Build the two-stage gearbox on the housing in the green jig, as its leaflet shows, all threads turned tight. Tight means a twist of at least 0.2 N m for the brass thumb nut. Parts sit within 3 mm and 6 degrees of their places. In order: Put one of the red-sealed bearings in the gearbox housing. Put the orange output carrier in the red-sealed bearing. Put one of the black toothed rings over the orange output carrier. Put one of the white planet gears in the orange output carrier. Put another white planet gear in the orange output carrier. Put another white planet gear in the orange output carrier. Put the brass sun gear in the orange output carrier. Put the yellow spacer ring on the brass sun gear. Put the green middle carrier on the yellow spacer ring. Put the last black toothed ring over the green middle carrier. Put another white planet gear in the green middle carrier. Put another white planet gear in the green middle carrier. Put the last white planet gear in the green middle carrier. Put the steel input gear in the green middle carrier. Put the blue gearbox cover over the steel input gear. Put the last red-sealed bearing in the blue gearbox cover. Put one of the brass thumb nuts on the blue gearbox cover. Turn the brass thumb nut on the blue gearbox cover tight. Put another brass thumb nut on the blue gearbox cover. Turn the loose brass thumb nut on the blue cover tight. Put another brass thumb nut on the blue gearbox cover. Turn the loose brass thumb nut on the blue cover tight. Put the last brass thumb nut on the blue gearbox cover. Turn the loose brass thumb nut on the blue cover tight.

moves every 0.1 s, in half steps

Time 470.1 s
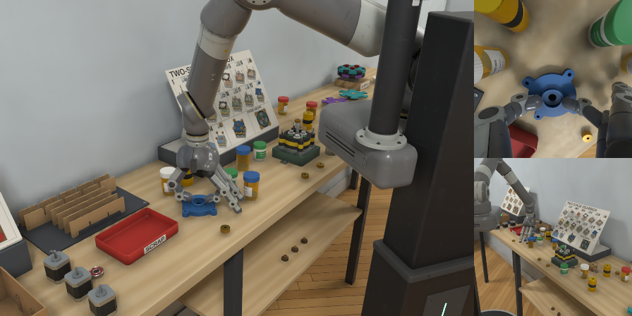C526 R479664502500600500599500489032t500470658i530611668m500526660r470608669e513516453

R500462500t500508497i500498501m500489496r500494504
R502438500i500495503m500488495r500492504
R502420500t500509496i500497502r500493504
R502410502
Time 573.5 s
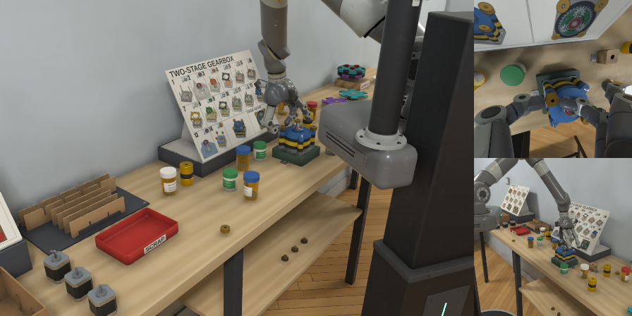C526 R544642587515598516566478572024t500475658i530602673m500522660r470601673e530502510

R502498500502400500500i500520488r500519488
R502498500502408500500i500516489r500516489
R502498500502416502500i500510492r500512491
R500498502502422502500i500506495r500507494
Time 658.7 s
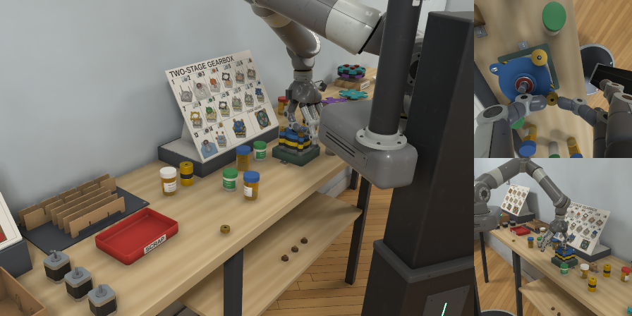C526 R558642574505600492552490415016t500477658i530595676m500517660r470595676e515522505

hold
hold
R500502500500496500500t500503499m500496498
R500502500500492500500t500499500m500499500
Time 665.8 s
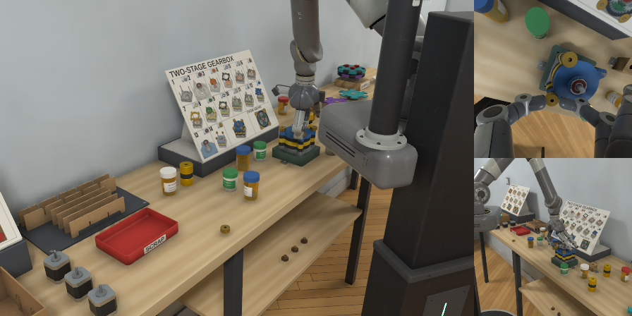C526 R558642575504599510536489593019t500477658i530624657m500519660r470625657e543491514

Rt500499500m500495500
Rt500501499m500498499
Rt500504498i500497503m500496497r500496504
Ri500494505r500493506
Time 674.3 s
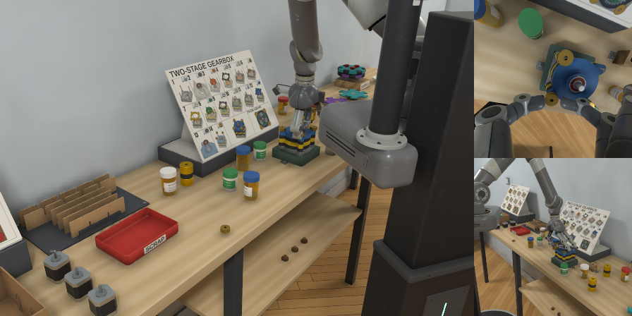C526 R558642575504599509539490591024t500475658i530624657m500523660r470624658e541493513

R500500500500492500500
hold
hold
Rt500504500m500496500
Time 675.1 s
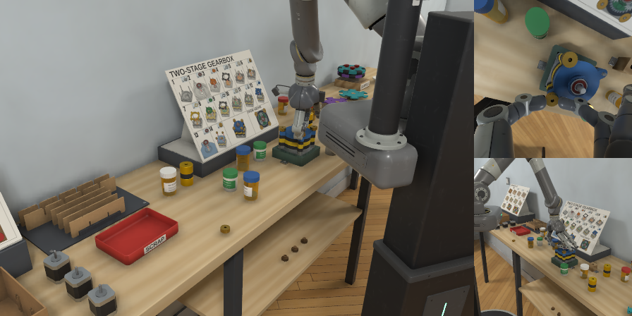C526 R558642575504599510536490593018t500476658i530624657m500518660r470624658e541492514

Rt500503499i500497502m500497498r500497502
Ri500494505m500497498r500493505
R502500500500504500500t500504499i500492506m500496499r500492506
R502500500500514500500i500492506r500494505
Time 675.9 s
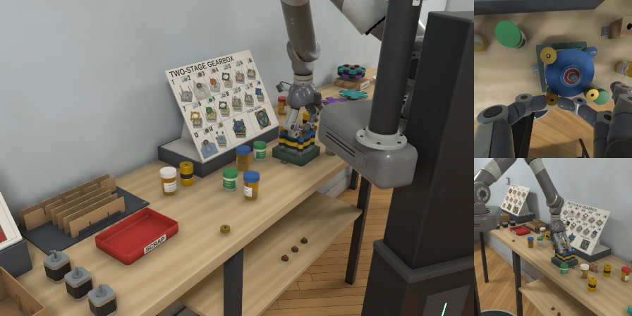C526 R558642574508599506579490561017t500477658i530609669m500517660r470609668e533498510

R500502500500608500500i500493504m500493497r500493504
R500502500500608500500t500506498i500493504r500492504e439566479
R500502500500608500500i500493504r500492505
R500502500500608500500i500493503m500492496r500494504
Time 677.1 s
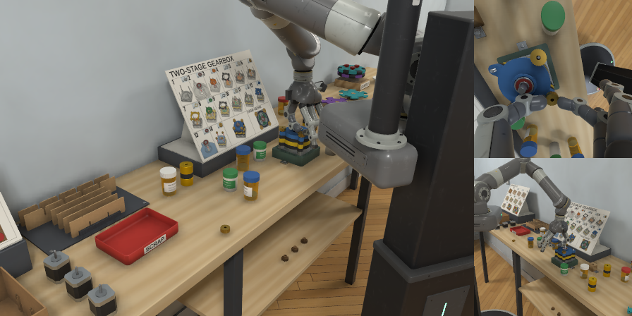C526 R558642574505599492552490415016t500478658i530595676m500517660r470595676e514523505

R500502500500494500500t500501499m500498499r500499500
R500502500500484500500t500499500m500501500r500501500
R502502500500472500500t500498500m500502500r500501500
R502502500500442500500t500496500m500504500e508482497
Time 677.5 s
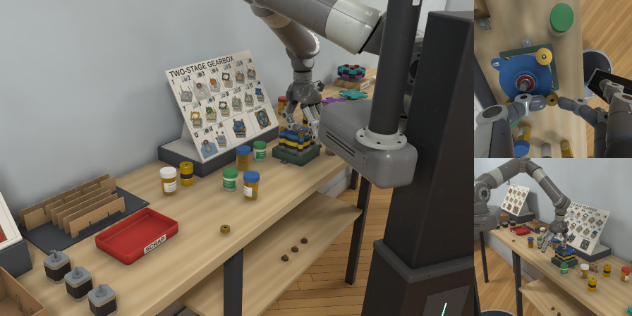C526 R558643574507599493566490426019t500476658i530595676m500519660r470596676e514522505

R500500500500414500500
R500500500500404498500
R500498500500404498500t500500501i500507497m500502500r500507497
R500498500500404500500t500501500i500518490r500517491
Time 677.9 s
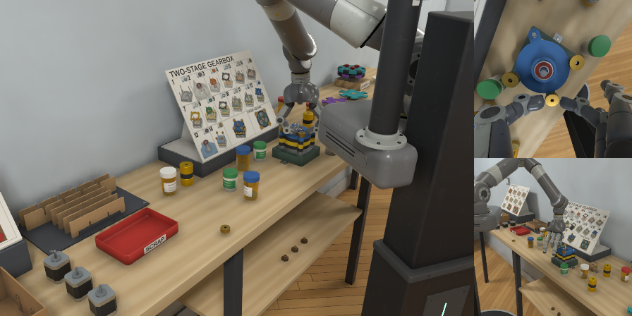C526 R558643574511599498597489481025t500474658i530596676m500522660r470597675e519513505

R500500500500404500500i500520489r500517490
R502500502500402500500i500517488r500515490
R500498502500402500500t500501500i500513490r500513490e548448518
R500498500500404500500r500510492
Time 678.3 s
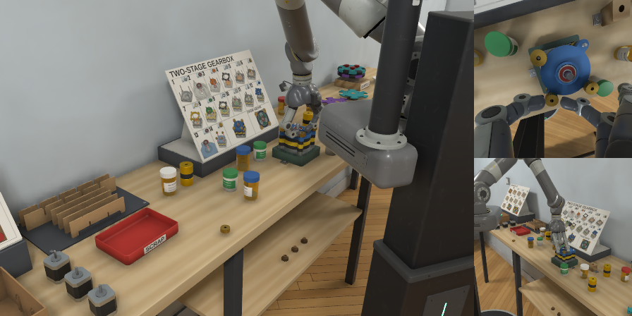C526 R558643575509599506579489561024t500475658i530620660m500523660r470619662e529501508

R500500498500408500500i500506495r500507494
R500500500500422500500
R500498502500444500500
R500498500500470500500
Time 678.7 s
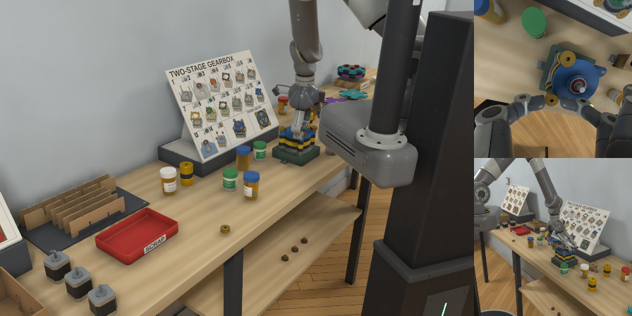C526 R558642575504599510537489592024t500475658i530624657m500523660r470624657e540493513

hold
hold
hold
hold
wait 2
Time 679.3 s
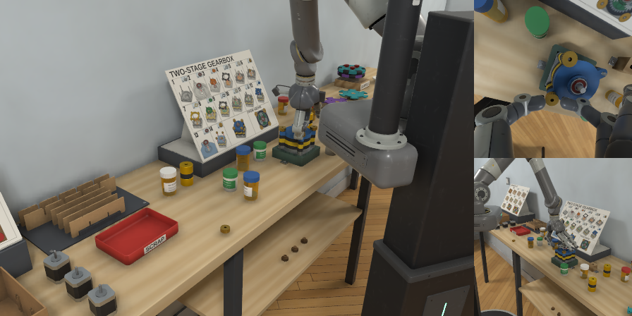C526 R558642575504599510536489593024t500475658i530624657m500523660r470624657e541492514

Rt500505500m500495500
hold
Rt500501500m500495500
Rt500498500m500495500
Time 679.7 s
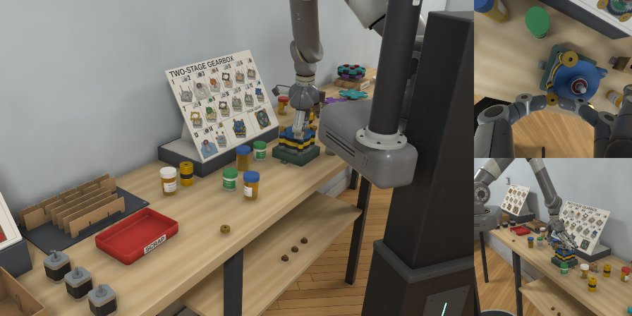C526 R558642574504599510536489593018t500477658i530624657m500518660r470624657e541492514

Rt500500499m500498499
Rt500503498i500497503m500497498r500497503
R500502500500502500500t500504498i500493506m500497498r500493506
R500500500500508500500t500505498i500493506m500496498
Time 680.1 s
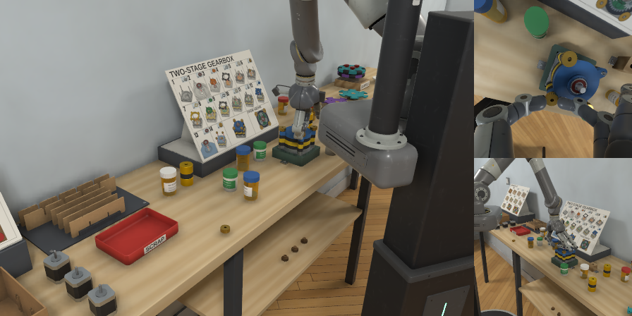C526 R558642575504599510537489592017t500477658i530620661m500517660r470620661e541492514

R500500500500524500500t500504499i500494505r500494504
R500502500500546500500i500494504m500495498r500494504
R500502500500570500500t500504498i500494504r500492506e447538475
R500502500500592500500t500505498i500493505m500493497r500492505
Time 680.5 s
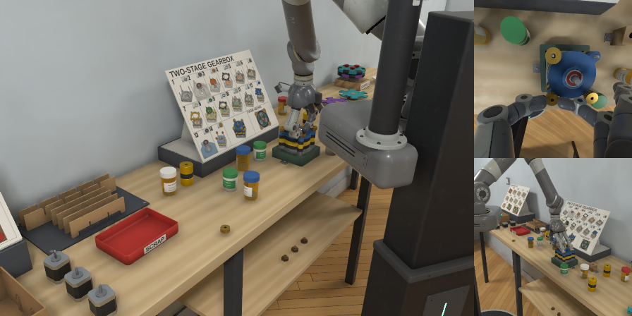C526 R558642574508599507572490568017t500478658i530612667m500518660r470612667e534497510

R502502500500606500500i500492505m500492497r500492505
R502502500500608500500i500492505r500492505
R502502500500608500500i500493504r500492505e446564482
R500502500500610500500i500493504m500492496r500492504
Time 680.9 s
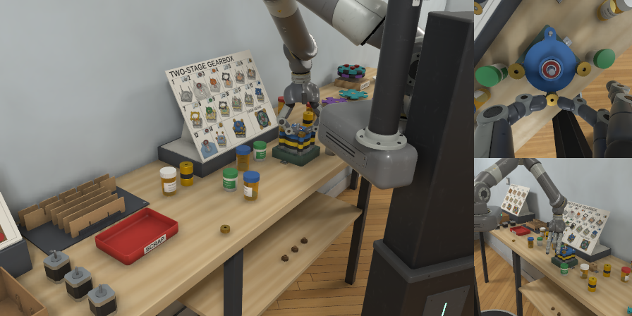C526 R558642574510599499599490492017t500477658i530604672m500517660r470602673e521510505

R500502500500610500500
R500502498500610500500i500495502r500496502
R500502498500598500500i500496502r500497501
R500502498500576500500
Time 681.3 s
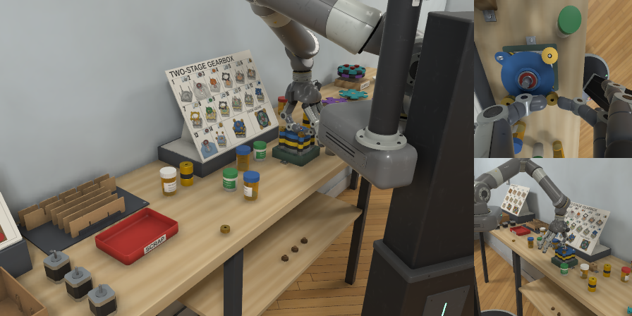C526 R558642574507599493570490429016t500477658i530598675m500517660r470596676e515521505

R500502500500550500500i500497501
hold
R500502498500504500500
hold
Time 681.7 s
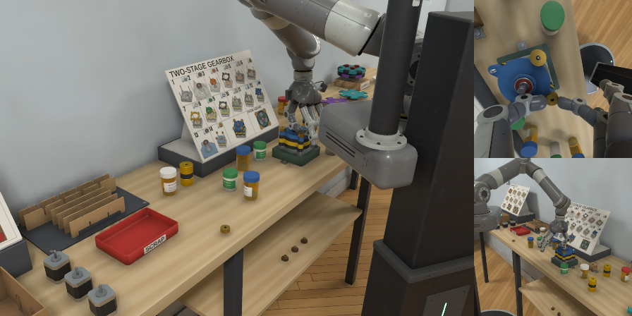C526 R558642574505599491552490415016t500477658i530595676m500517660r470595676e514523505

hold
R500502498500496500500t500503499m500496498
R500502498500492500500t500500501m500499500
R500502500500484500500t500498500m500502500
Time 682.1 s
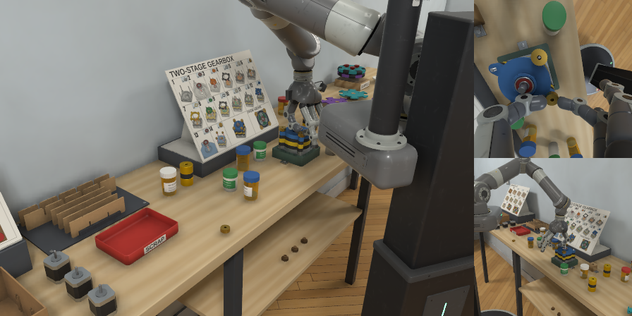C526 R558642574505599492554490416017t500477658i530595676m500517660r470595676e514523505

R500502500500472500500t500497500m500503500
R502502500500442500500t500496500m500504500e505482495
R502500500500414500500
R500500500500404498500i500502499m500502500r500502499
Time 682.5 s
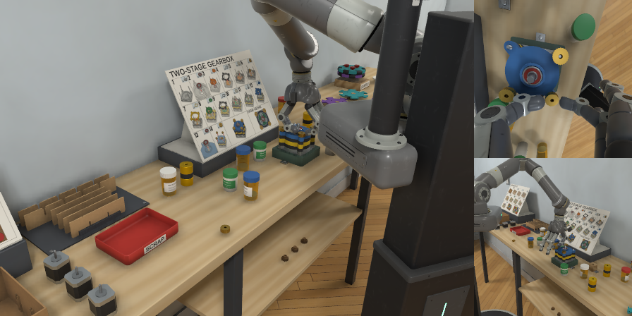C526 R558643574509599495588490454024t500474658i530595676m500521660r470595676e516519505

R500498500500402498500t500501500i500515492m500502500r500514492
R500498500500402500500i500517491m500501500r500520489
R500500500500404500500i500516490r500518489
R502500502500404500500i500515490r500513491
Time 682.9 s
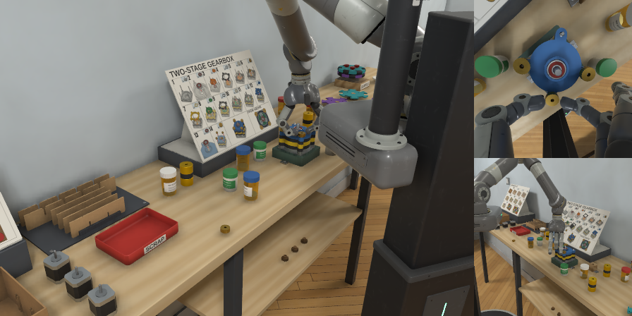C526 R558643574510599503596489527024t500475658i530613666m500522660r470615665e523508505

R500498502500404500500i500513491r500511492
R500498500500404500500i500508493r500508494e555448520
R500500500500408500500
R500500500500422500500i500503498r500501499
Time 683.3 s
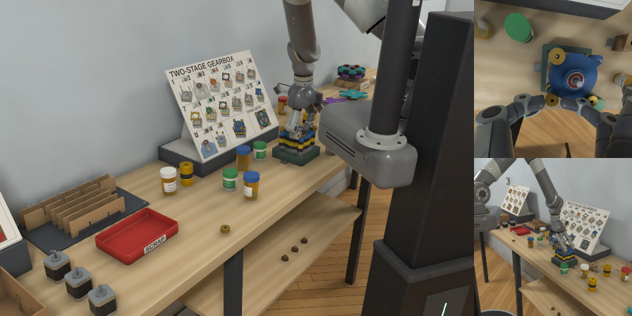C526 R558643575506599509554489584024t500475658i530623658m500522660r470624658e535496511

R500498500500442500500
R500498500500470502500
Rr500501499
R500500500500500500500
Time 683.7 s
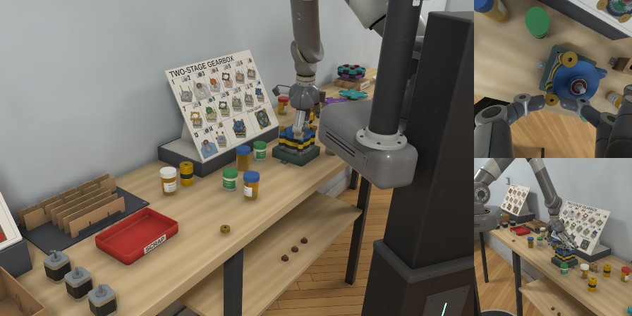C526 R558643575504599510536489593024t500475658i530625657m500522660r470624657e542492514

hold
Rt500504500m500496500
Rt500505500m500495500
Rt500501500m500495500
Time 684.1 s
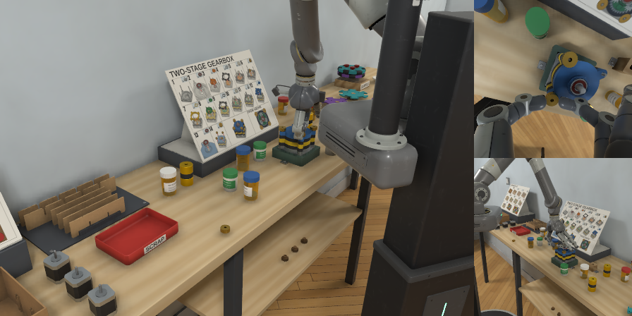C526 R558642575504599510536489593018t500477658i530625657m500519660r470625657e541492514

Rt500499500m500495500
Rt500500499m500499499
Rt500504498i500497502m500496497r500497502
Rt500505498i500496503m500495497r500495504
R500502500500502500500i500495504r500495504
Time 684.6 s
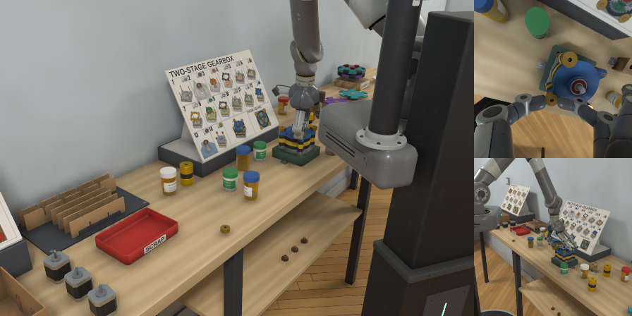C526 R558642575504599510536489593017t500477658i530622659m500517660r470622659e541492514

R500500500500506500500i500496504r500496503
R500500500500510500500t500505498i500496504m500494498r500496503
R502502500500518500500i500496503m500493497r500496503
R502502500500538500500t500506497i500499500m500492496r500497503e465522484
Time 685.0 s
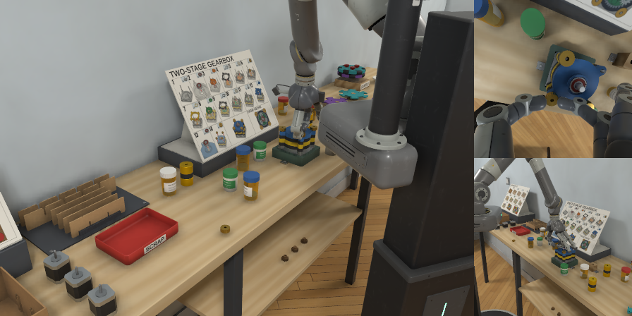C526 R558642575505599510544489589017t500477658i530617664m500517660r470617663e540493513

R502502500500556500500
R500502500500566500500t500507497i500497502m500490496r500497502
R500502500500572500500
R500502500500574500500i500495504m500489495r500497502
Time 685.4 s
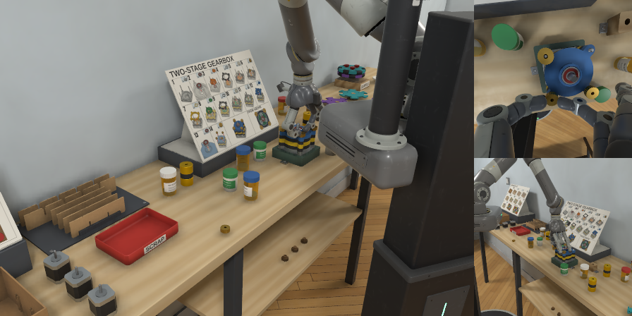C526 R558642574508599506580490559017t500477658i530615665m500517660r470613666e529500508

R500502500500574500500t500508496m500488494
R500502500500574500500i500497502m500487494r500498502
R500502500500574500500e463546489
R500502500500576500500t500509495i500498501m500486492r500497502
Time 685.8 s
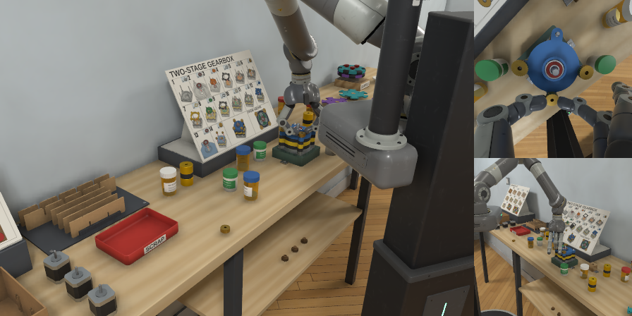C526 R558642574510599501599490505017t500477658i530611668m500517660r470612667e521510505

R500502498500574500500
R500502498500574500500t500510495i500498501m500484492
R500502498500574500500t500511495m500483491r500498501
R500502498500574500500t500511494i500498502r500498501
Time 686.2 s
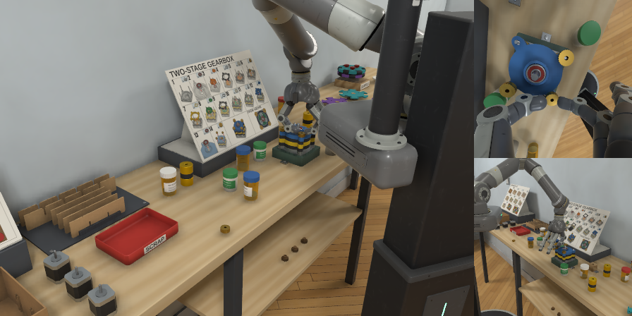C526 R558642574509599495586489450016t500477658i530609669m500517660r470609669e516518504

R500502498500572500500t500512494i500498502m500482490r500498501
R500502498500560500500e486532503
R500502498500544500500t500513493m500481489r500498501
R500502500500524500500
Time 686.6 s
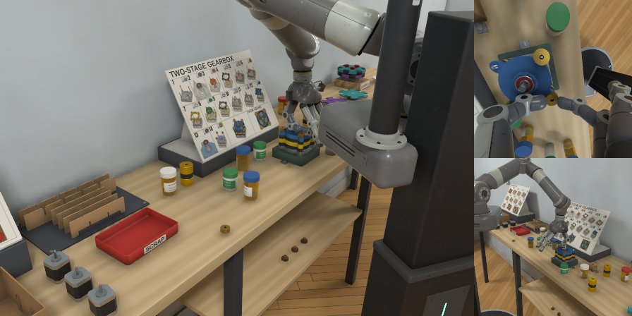C526 R558642574506599492558489419016t500477658i530607670m500517660r470607670e513524505

Rm500479488r500498501
hold
Rt500514492i500499500m500478487r500497502
Rt500512494m500482490r500498501
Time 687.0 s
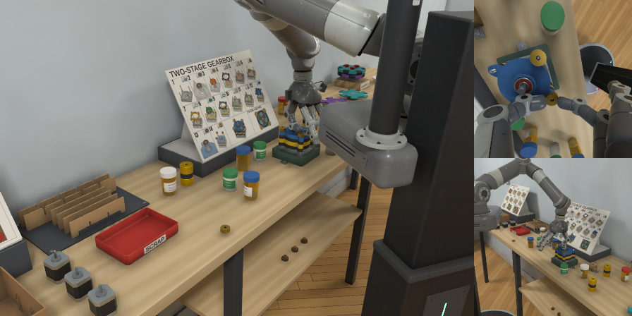C526 R558642574506599491552490415016t500478658i530606671m500517660r470604671e513525505

R500502498500498500500t500505498m500492497r500499500
R500502498500494500500t500499500i500501500m500501500r500502499
R500502500500486500500t500498500m500502500
R500502500500474500500t500496500m500504500
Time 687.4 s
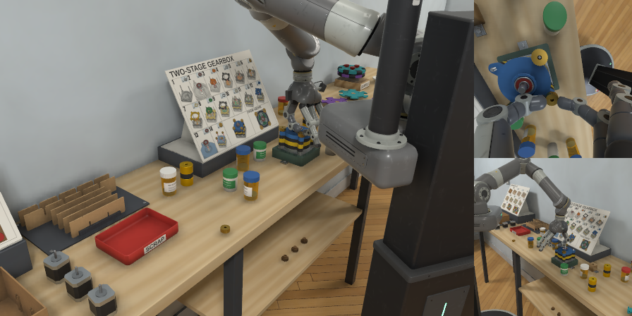C526 R558643574506599492556490418018t500477658i530607670m500518660r470605671e513524505

R500500500500444500500t500496500m500504500
R502500500500414500500
R502500500500402500500t500500499i500507495m500502500r500508495
R500498500500402500500t500501500i500511492r500513491e524456498
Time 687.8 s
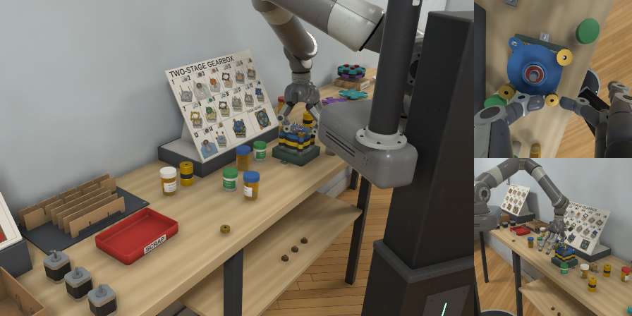C526 R558643574510599496592490462025t500473658i530608670m500522660r470607670e517516504

R500498500500402500500t500502500i500512491r500514490
R500498502500402500500i500511491r500511492
R500500502500402500500r500507494
R500500500500402500500i500505496r500504497
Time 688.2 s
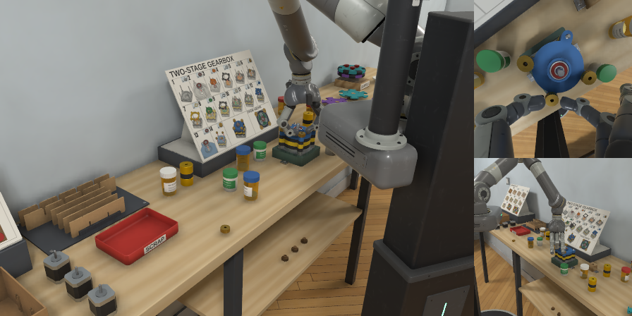C526 R558643574510599504593490537024t500475658i530622659m500522660r470622659e525505506

R500498500500402500500r500502498
R500498500500404500500i500501499e560452526
R500500500500418500500
R500500500500440500500
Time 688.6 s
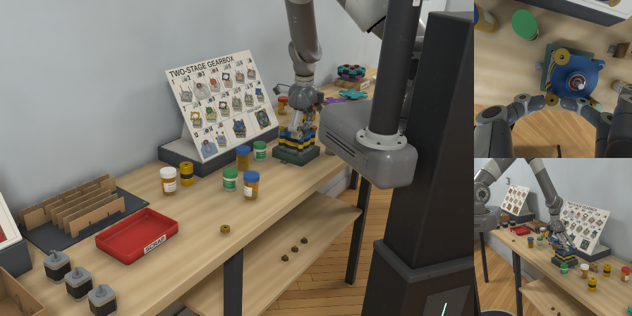C526 R558643575505599509546490588024t500475658i530622659m500522660r470624657e538494512

R500498500500466500500i500503497
Ri500505496
hold
Ri500502498
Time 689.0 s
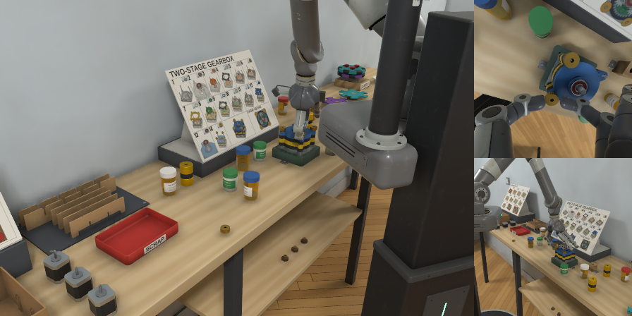C526 R558642575504599510532489594024t500475658i530624657m500522660r470624657e541492514

Rt500503500m500496500
Rt500505500m500495500
Rm500495500
Rt500499500m500495500
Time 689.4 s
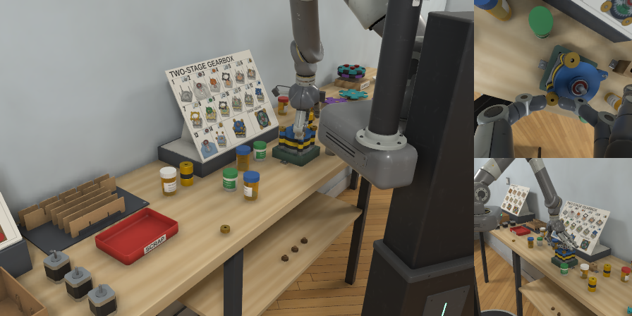C526 R558642574504599510532490594018t500477658i530625657m500519661r470624657e541492514

Rt500502498m500495497
R500502502i500497503m500495497r500497503
Rt500505498i500495504m500495497r500495504
R500500500500502500500m500495498r500495504
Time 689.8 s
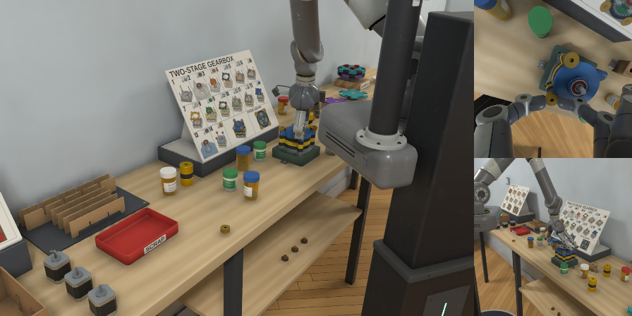C526 R558643575504599510532490594017t500477658i530623658m500518660r470623658e541492514

R500500500500504500500t500504499
R500502500500510500500i500498502r500498502
R500502500500518500500
R500502500500534500500
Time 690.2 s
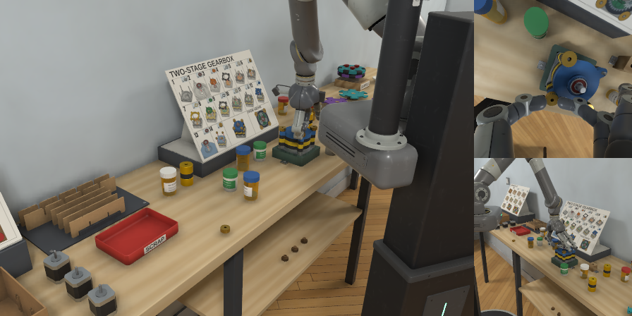C526 R558642575504599509540490591017t500477658i530619662m500518660r470619662e540493513

R500502500500554500500
R502502500500566500500i500501499
R502502500500572500500e447542475
R502502500500576500500t500505498i500500499m500493497
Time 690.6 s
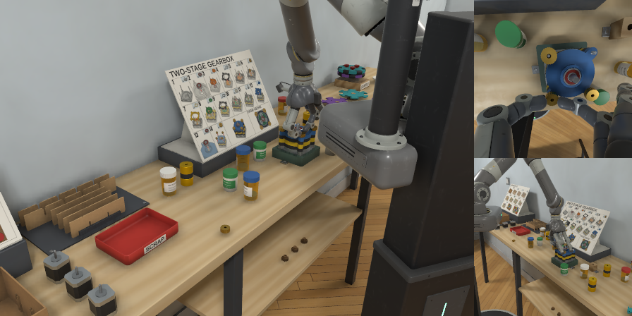C526 R558642574508599506577490563017t500477658i530619662m500518660r470618663e530500508

R500502500500576500500i500498501r500499500
R500502500500574500500t500506498i500496503m500491496r500499501
R500502500500574500500t500506497r500498502
R500502500500574498500i500497503m500490495r500497502
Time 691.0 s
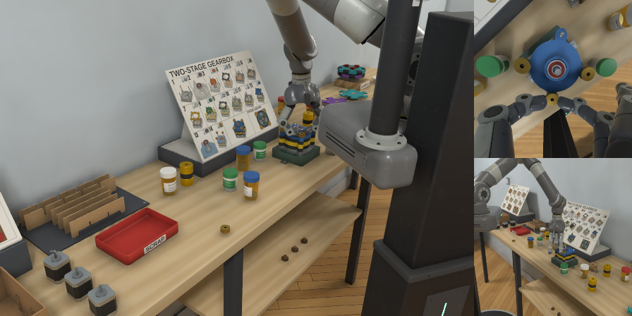C526 R558642574510600501599490511016t500478658i530615664m500518660r470617663e522509505

R500502500500574498500t500507497i500497502m500489495r500500499
R502502500500576500500m500488494r500501499
R502502500500576500500m500487493r500497502
R502502500500576500500t500508496i500498501e478542500
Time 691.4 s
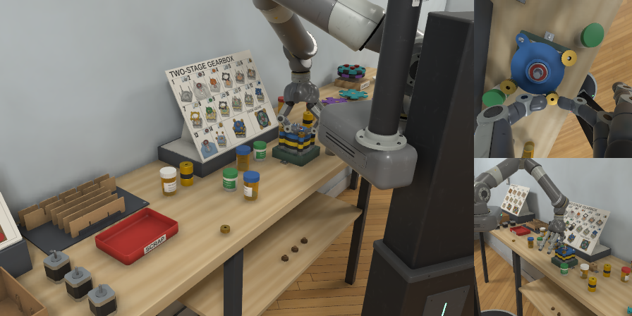C526 R558642574509599495589489456017t500478658i530612667m500518661r470615664e516517504

R502502502500574500500m500486492r500495503
R502502502500562500500t500509496i500498502m500485492r500497502
R502502500500546500500
R502502500500526500500t500510495i500497502m500484491r500498502
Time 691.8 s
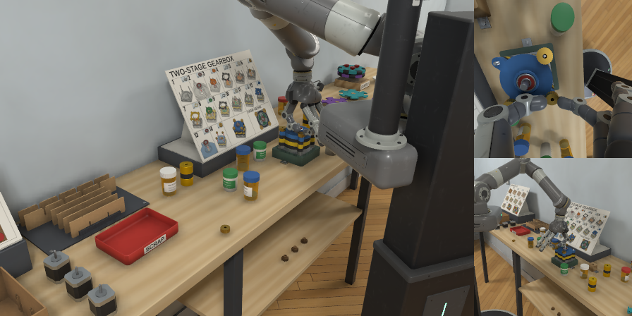C526 R558642574506599492560490420016t500478658i530611668m500518661r470610668e513524504

R502502500500510500500i500498501m500483490r500497502
hold
Rt500511494i500498501m500482489
R502502500500502500500t500512494m500481489r500498501
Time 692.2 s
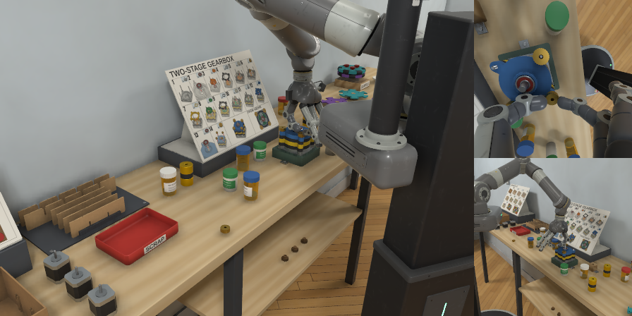C526 R558642574506600492556490418016t500478658i530607670m500518661r470607670e513524504

R502502500500512500500
R502502500500524498500i500497501m500479488r500498501
R502502500500520498500t500513493i500497502m500479487r500498501
hold
